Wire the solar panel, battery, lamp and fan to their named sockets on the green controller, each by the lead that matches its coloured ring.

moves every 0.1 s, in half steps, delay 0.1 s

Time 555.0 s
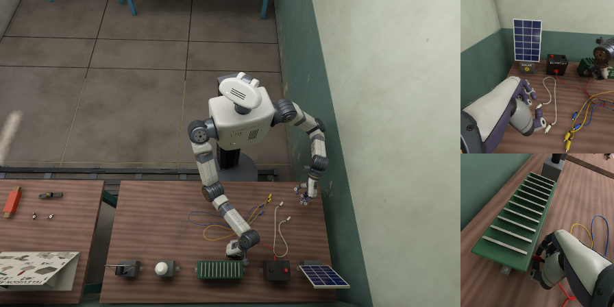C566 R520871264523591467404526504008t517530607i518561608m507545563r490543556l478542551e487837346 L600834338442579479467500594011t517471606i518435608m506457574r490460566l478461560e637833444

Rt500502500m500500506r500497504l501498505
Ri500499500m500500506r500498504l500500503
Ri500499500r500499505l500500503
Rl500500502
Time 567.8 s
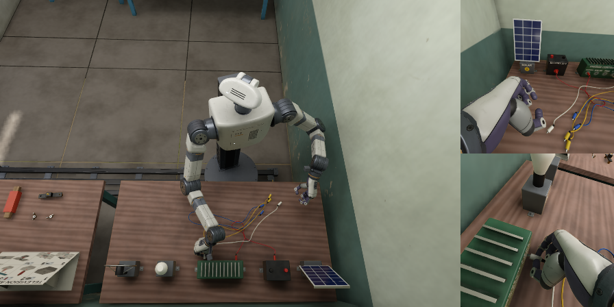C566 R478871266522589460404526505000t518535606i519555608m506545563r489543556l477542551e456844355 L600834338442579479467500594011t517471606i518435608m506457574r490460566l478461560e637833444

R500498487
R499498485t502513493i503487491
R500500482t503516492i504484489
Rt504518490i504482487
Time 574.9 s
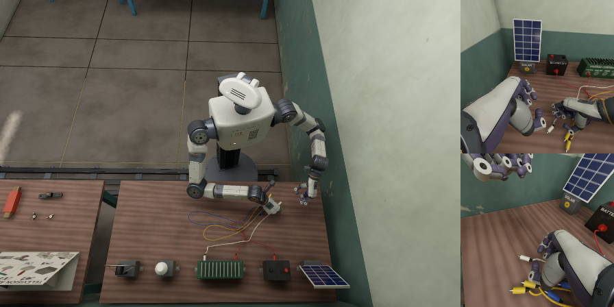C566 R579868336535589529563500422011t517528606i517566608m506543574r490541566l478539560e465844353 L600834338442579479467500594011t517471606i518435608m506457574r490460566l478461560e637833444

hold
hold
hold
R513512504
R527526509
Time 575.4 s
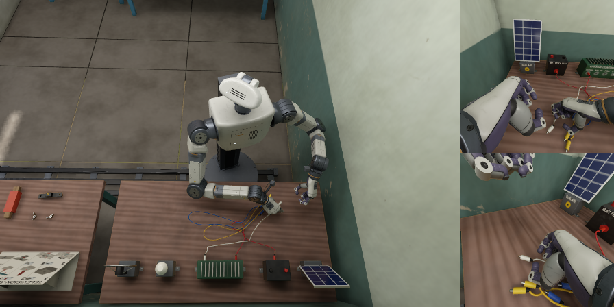C566 R579868336535589529563500423011t517528606i517566608m506543574r490541566l478539560e465844353 L600834338442579479467500594011t517471606i518435608m506457574r490460566l478461560e637833444

R533534512
R527534509
R517534507
R510530506
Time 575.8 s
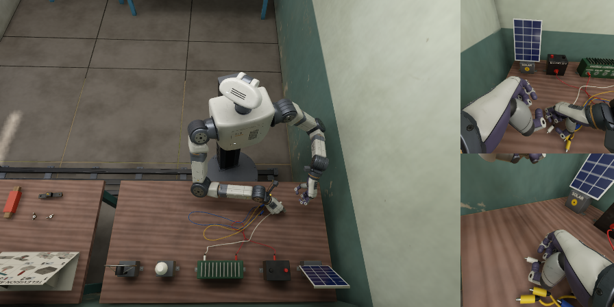C566 R585875338535589529563500423011t517528606i517566608m506543574r490541566l478539560e470845355 L600834338442579479467500594011t517471606i518435608m506457574r490460566l478461560e637833444

R502524504
R501518502
R500512500
hold
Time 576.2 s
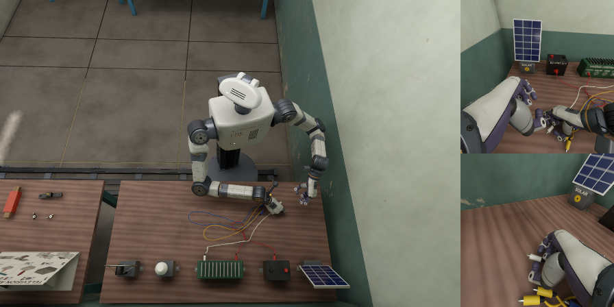C566 R585879339535589529563500423011t517528606i517566608m506543574r490541566l478539560e471847357 L600834338442579479467500594011t517471606i518435608m506457574r490460566l478461560e637833444

hold
Rt500505500i500495500
hold
Ri501495500
Ri501495500
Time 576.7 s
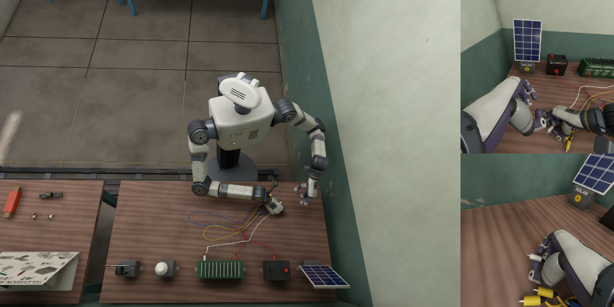C566 R585880339535589529563500423006t518532606i518563608m506543574r490541566l478539560e471847357 L600834338442579479467500594011t517471606i518435608m506457574r490460566l478461560e637833444

Ri501495500
Rt500501500i500495500
Ri500497500
Rt501506497i501494496m500500499r500500499l501500499
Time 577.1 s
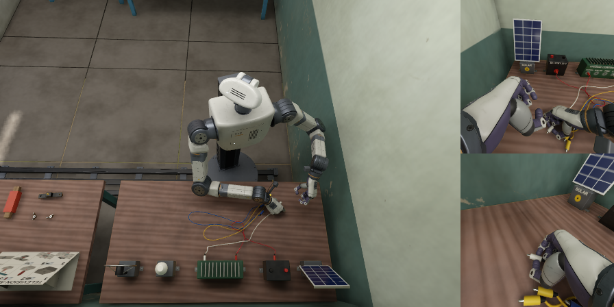C566 R585880339535589529563500423002t518533606i519558608m506543574r490541566l478539560e471847357 L600834338442579479467500594011t517471606i518435608m506457574r490460566l478461560e637833444

Rt502514492i503487491m500500497r500500497l501500497
Rt502520487i504482486
Rt502515491i503486491m500500497r500500497l501500497
Rt501512494i502488494m500500497r500500497l501501497
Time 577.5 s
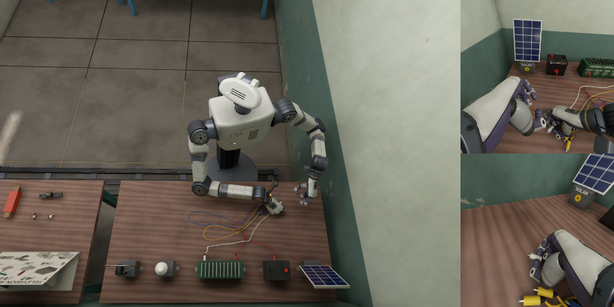C566 R585880339535589529563500423000t518535605i519556607m506543571r490541563l479539557e471847357 L600834338442579479467500594011t517471606i518435608m506457574r490460566l478461560e637833444

Rt501510495i502489495m500500497
Rm500500497r500500497l500500498
Rm500500497l500500498
Rm500500497r500501497l500500498
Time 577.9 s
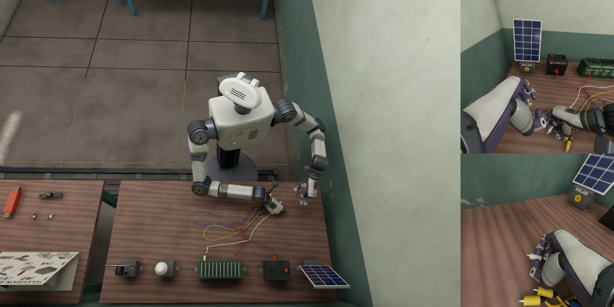C566 R585880339535589529563500423000t518535606i521556608m506543568r490541560l479540554e471847357 L600834338442579479467500594011t517471606i518435608m506457574r490460566l478461560e637833444

hold
R499496498500502500500m500501498l500501498
R496486497500506500500
R487474496501514502500m500501498r500501499
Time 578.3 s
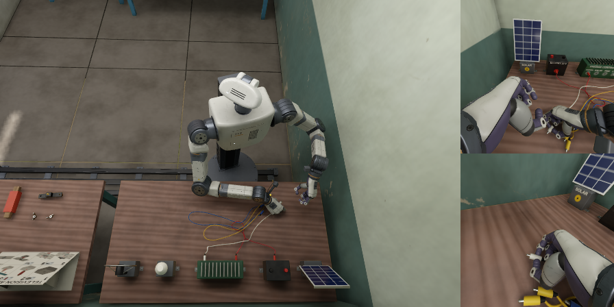C566 R585880339535589528563500422000t518535606i520556608m506544565r490541557l479540552e471847357 L600834338442579479467500594011t517471606i518435608m506457574r490460566l478461560e637833444

R472464494504528503500
R451460487504536503500
R431460479504540503500t502512494i501489494r499501499l500501500e463510521
R412464473502540504500t502514492i501487492e451506518
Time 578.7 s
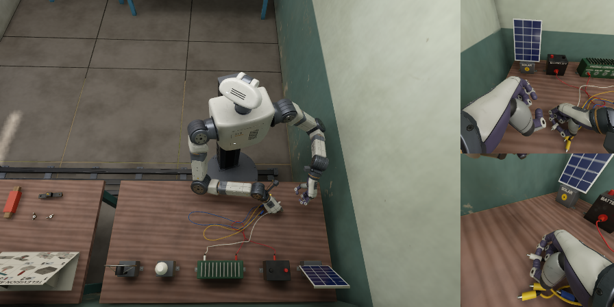C566 R580873337538589524550502413000t518535606i520556608m506545563r490542556l478541551e469849360 L600834338442579479467500594011t517471606i518435608m506457574r490460566l478461560e637833444

R400470468505542504500t503517490i503485490e443504520
R392476465505542504500t503519488i504483488e437502521
R390482464505540504500t503521487i504481487e435498522
R388486465504540503500t503523485i505479485e433496523
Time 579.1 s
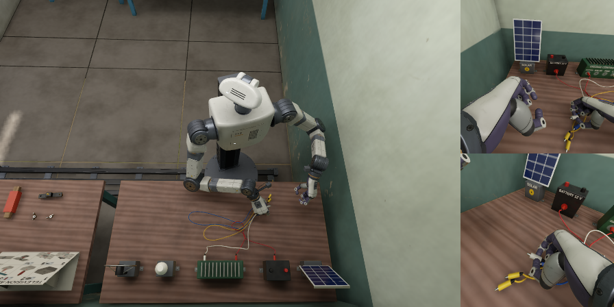C566 R561867330542590515523505403000t518536606i519556607m506545563r490543556l478542551e458850364 L600834338442579479467500594011t517471606i518435608m506457574r490460566l478461560e637833444

R388488465505540502500e434494525
R388492465505542502500i505479484e438492523
R391492463505540502500e440488524
R389496462505540502500e442486523
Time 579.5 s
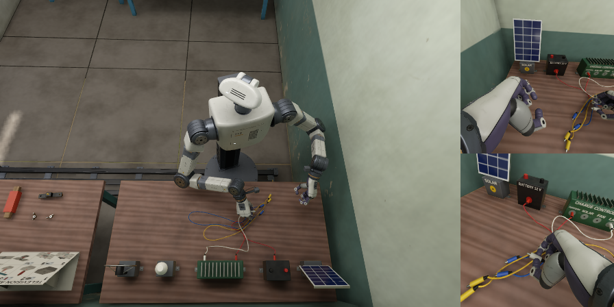C566 R539864323544590506495509400000t518536606i519556608m506545563r490543556l478542551e444848369 L600834338442579479467500594011t517471606i518435608m506457574r490460566l478461560e637833444

R389496462505540502500e443484525
R389498462505542502500t503521486i505480485m500501500e445482524
R389498462505542502500e449480524
R391500463504540500500t502518489i504483488m500501499l500500499e451480523
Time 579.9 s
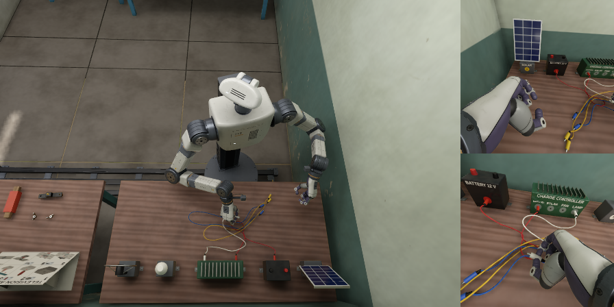C566 R517863315544590497468512406000t519536606i519556608m506545563r490543556l478542551e433845374 L600834338442579479467500594011t517471606i518435608m506457574r490460566l478461560e637833444

R391500462504540500500t501514492i503486491e455480521
R390502460504540500500t500509495i502490494r500501499e459480521
R390504460504542500500e464480518
R392504461504542500500e469482518
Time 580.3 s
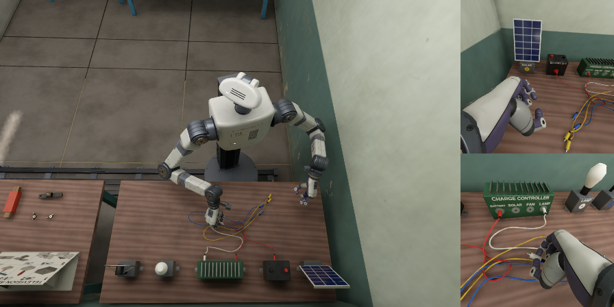C566 R495863307542590488443515419000t518536606i519556608m506546562r490543555l478542550e423841379 L600834338442579479467500594011t517471606i518435608m506457574r490460566l478461560e637833444

R392504461504542500500t501510494m500499501l501500501e473482514
R393506458504540498500
R393508458504540498500
R392506456504540498500
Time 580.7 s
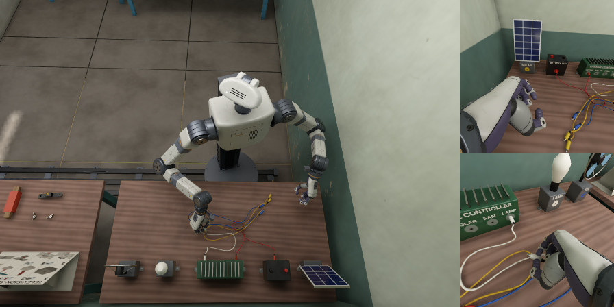C566 R474864299538590479423518439000t518535606i519556608m506545562r490544555l478542550e417838382 L600834338442579479467500594011t517471606i518435608m506457574r490460566l478461560e637833444

R396508454504540498500t501512494i502489493r500499500e491492496
R394510451503542496500t501511494e495494487
R398512449503542496500t501512494e502496481
R399514444503542496500t502511494i497491494e509498473
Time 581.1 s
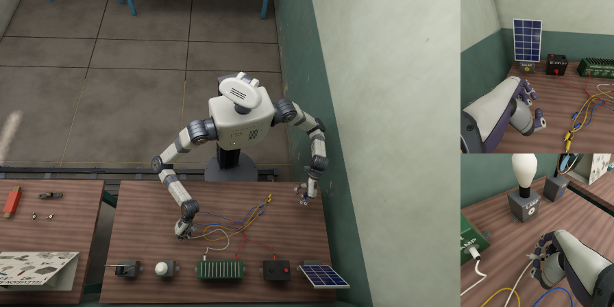C566 R452866290533590471410522462000t517535606i524555607m506545563r490543556l478542551e416836382 L600834338442579479467500594011t517471606i518435608m506457574r490460566l478461560e637833444

R406516438503540496500t503512493i496490494e514498461
R423518441503538496500t504514491i498488492
R449518449502536499500t504517490i500485490
R475514464502528499500t505519488i500483488
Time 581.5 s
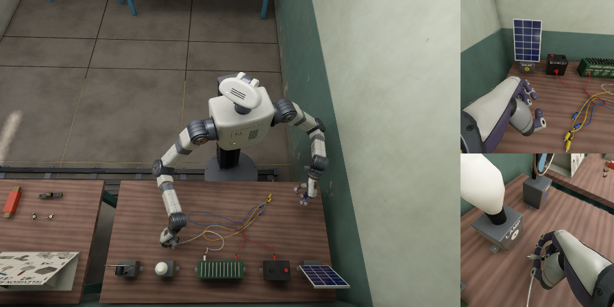C566 R433869278528590465404525489000t517535606i523555607m506545563r490543556l478542551e418836375 L600834338442579479467500594011t517471606i518435608m506457574r490460566l478461560e637833444

R491508478500518500500t505521486i503481486
R495504489500510500500t504517490i503485490m500501499r500501499
R498502496t502513493i502489493l500501499
Rt501510495i502491495
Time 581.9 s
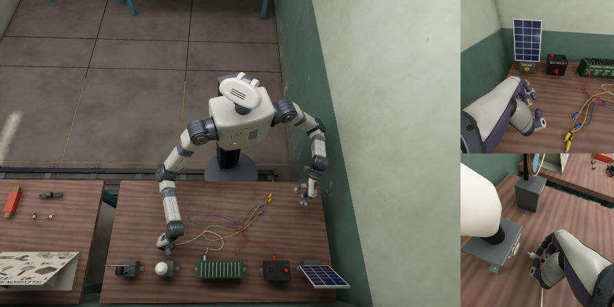C566 R429871272523590462403526503000t519536605i519555607m506545562r490543556l478542551e423837369 L600834338442579479467500594011t517471606i518435608m506457574r490460566l478461560e637833444

hold
Rl500499501
hold
hold
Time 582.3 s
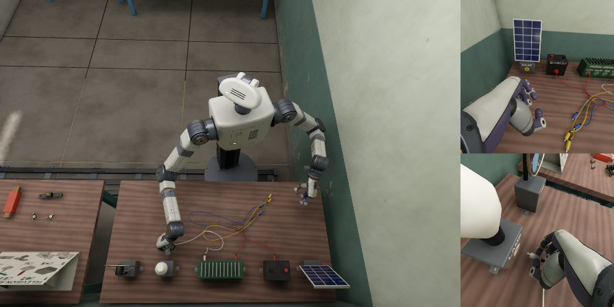C566 R429871272523590462403526504000t519535606i520556608m506546562r490544555l478543550e423837369 L600834338442579479467500594011t517471606i518435608m506457574r490460566l478461560e637833444

R499500494502498499500
R498500487504494500500
R500498482504494500500
R499498480504494500500
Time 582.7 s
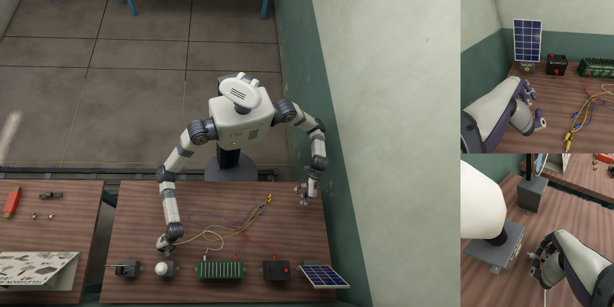C566 R429871271524590464403526502001t519535606i520556608m506546562r490544555l477542551e423836368 L600834338442579479467500594011t517471606i518435608m506457574r490460566l478461560e637833444

R500500482
R499500485
R501500488
R499500489
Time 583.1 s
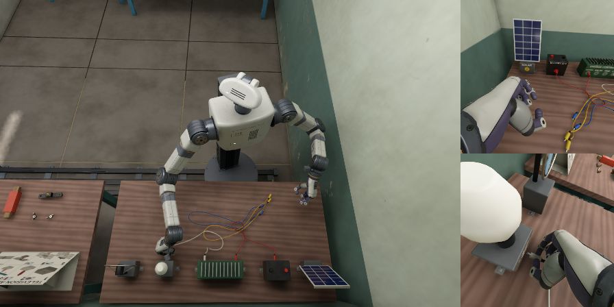C566 R429871268524591466403526501000t519535606i520556608m506546562r490544555l477542551e424835364 L600834338442579479467500594011t517471606i518435608m506457574r490460566l478461560e637833444

R499500489
R500500491
R501498488
R500498487t501512494i501489493m500499501r500499501l501500500
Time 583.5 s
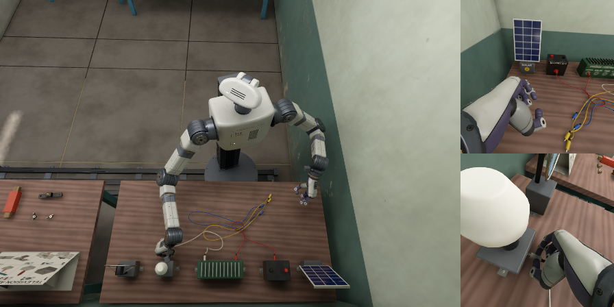C566 R429871266524591466403526501000t518535606i520556608m506546562r490544555l477542551e425835363 L600834338442579479467500594011t517471606i518435608m506457574r490460566l478461560e637833444

R500498482t502514493i502487492
R503498483500500500500t503516491i502484489
R503496485t504518489i501482487
Rt505520487i505481487
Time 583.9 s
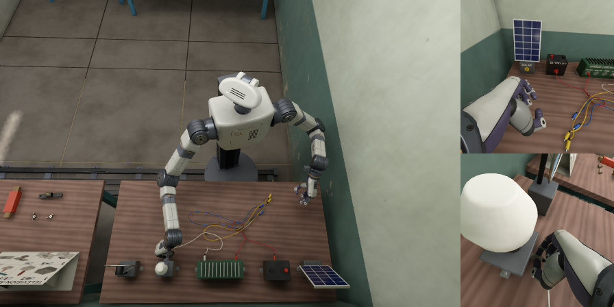C566 R429871264524591466403526501000t517536605i519556607m506545563r490543556l478542551e426835361 L600834338442579479467500594011t517471606i518435608m506457574r490460566l478461560e637833444

Rt505522485i505479484
Ri505479485
hold
R501498493
R502500490
hold
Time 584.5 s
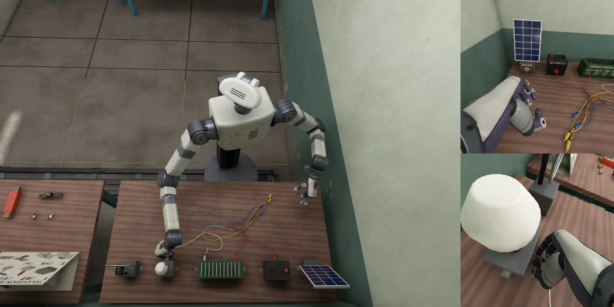C566 R429871264524591467403526501000t517536605i519556607m506545563r490543556l478542551e426834360 L600834338442579479467500594011t517471606i518435608m506457574r490460566l478461560e637833444

R501500497
R500500500
R502500504
hold
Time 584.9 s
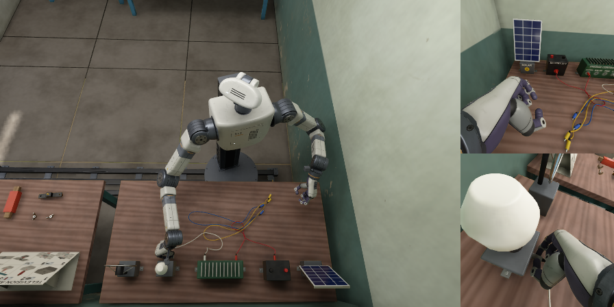C566 R429871264524591466403526501000t518536605i519556607m506545563r490543556l478542551e426835361 L600834338442579479467500594011t517471606i518435608m506457574r490460566l478461560e637833444

R502500499t504520487i505480486
R501500497t503516490i504484489m500501499r500501499
Rt502512494i503487493m500501498r500501498l500501499
Rt501510495i502489494m500501499r500501499
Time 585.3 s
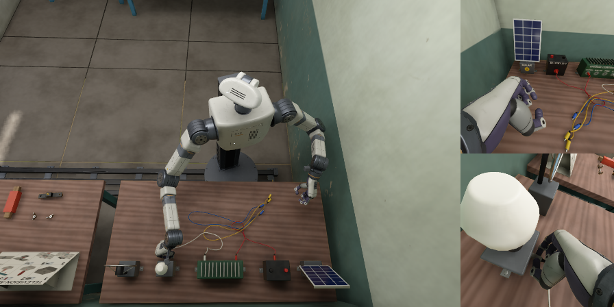C566 R429871264524591466403526501000t519536605i519556607m506545562r490543555l478542551e426835361 L600834338442579479467500594011t517471606i518435608m506457574r490460566l478461560e637833444

R501500497t502513493i503487492
Rt502516491i503484490m500500501l501500501
Rt502513493i503487492l500500501
R501500497t501505498i501495498l500499500
Rt500499500i500501500m500500499l500500499
Rt500496500i500503500
Rt500495500i499505500
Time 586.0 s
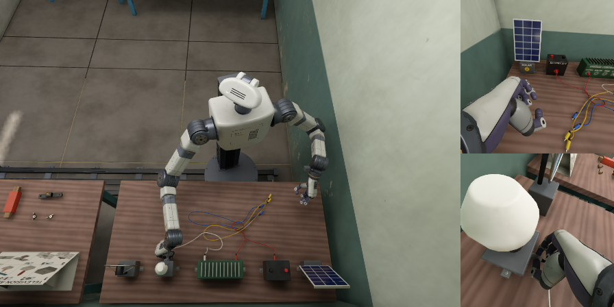C566 R429871264524591466403526501002t518535606i519558608m506546562r490544555l478542550e426835361 L600834338442579479467500594011t517471606i518435608m506457574r490460566l478461560e637833444

Rt500491500i499509499m500499505r500500503l501498502
Rt500496501m500498508r500498504l500499504
Ri500504500m500500507r500497507l501498507
Rm500500506r500496505l501499504
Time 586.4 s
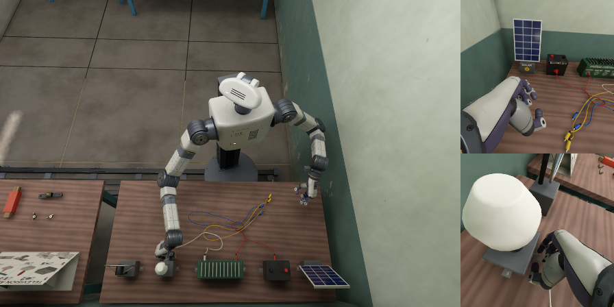C566 R429871264524591466403526501013t518527606i518566607m506544567r490543558l478541552e426835361 L600834338442579479467500594011t517471606i518435608m506457574r490460566l478461560e637833444

Rm500500505r500499505l501498504
Ri500499500m500499504r500500504l501499503
Rt499500500m500499503
Rr500500502l500500502
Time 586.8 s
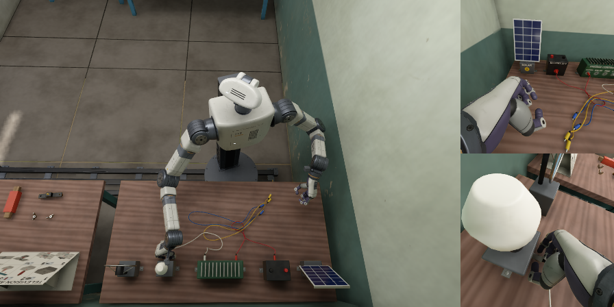C566 R429871264524591466403526501012t518528606i518566608m506544573r490540565l479539558e426835361 L600834338442579479467500594011t517471606i518435608m506457574r490460566l478461560e637833444

hold
R501496506500498500500
R504488516500494500500
R513480529498486501500e472496528
R524474542498472501500
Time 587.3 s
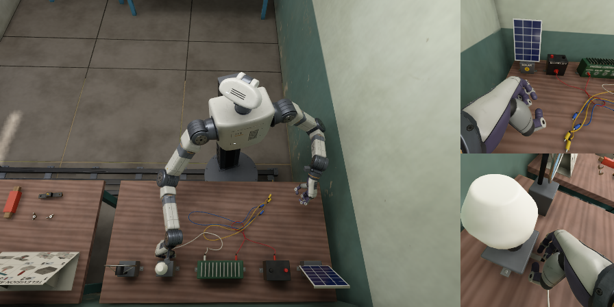C566 R430870265525591467403526499011t517528606i518566608m506543574r490540566l479539559e425835362 L600834338442579479467500594011t517471606i518435608m506457574r490460566l478461560e637833444

R541472553499462503500
R558470560498458501500
R572474562498460501500
R581480562498460501500
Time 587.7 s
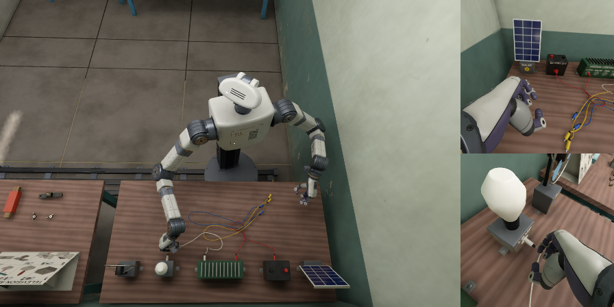C566 R437865275530591472406524477011t517528606i518566608m506543574r490540566l479539559e418834371 L600834338442579479467500594011t517471606i518435608m506457574r490460566l478461560e637833444

R586486559498458501500e482496531
R590488557498456501500
R587488552497458499500
R592492552497458499500
